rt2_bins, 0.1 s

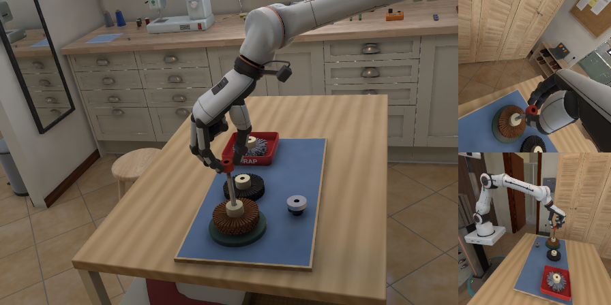R 760 -34 1065, 0 -1 -100, 93 37 -1, 21, tips 21 46 177, 33 88 178, 9 89 178, -15 61 79, -31 59 72. Camera 558 783 1558, 20 -85 -49, -98 -15 -14

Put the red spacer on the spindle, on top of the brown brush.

0 128 128 121 128 128 128 244 128 128 128 128 128 128 128 128 128 128 128 128 128 128 128
